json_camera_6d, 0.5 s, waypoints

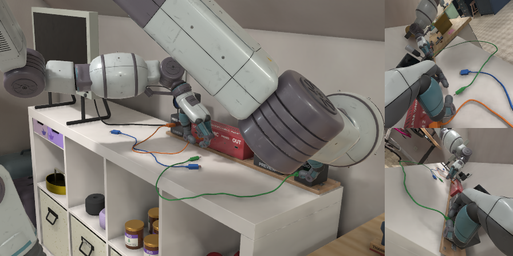R 288 124 1215, 0 81 59, -60 -47 64, 0, tips 25 44 134, 28 70 135, 9 56 79. L 20 55 1428, 14 93 35, -65 -18 74, 13, tips 24 -35 133, 26 -82 135, 9 -55 93. Camera 493, 3 -96 -28
{"right": {"position": [0.288, 0.124, 1.215], "rotation": [-0.796, 0.357, -0.489, -0.605, -0.468, 0.644], "gripper": 0.000, "thumb": [0.025, 0.044, 0.134], "index": [0.028, 0.070, 0.135], "middle": [0.009, 0.056, 0.079]}, "left": {"position": [0.020, 0.055, 1.428], "rotation": [-0.750, 0.327, -0.575, -0.647, -0.182, 0.740], "gripper": 0.013, "thumb": [0.024, -0.035, 0.133], "index": [0.026, -0.082, 0.135], "middle": [0.009, -0.055, 0.093]}}

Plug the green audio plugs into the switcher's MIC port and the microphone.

{"right": {"position": [0.289, 0.124, 1.216], "rotation": [-0.798, 0.354, -0.488, -0.603, -0.465, 0.648], "gripper": 0.001, "thumb": [0.026, 0.057, 0.127], "index": [0.029, 0.060, 0.129], "middle": [0.009, 0.056, 0.079]}, "left": {"position": [0.011, 0.070, 1.419], "rotation": [-0.752, 0.325, -0.574, -0.646, -0.185, 0.741], "gripper": 0.013, "thumb": [0.024, -0.035, 0.133], "index": [0.026, -0.082, 0.135], "middle": [0.009, -0.055, 0.092]}}
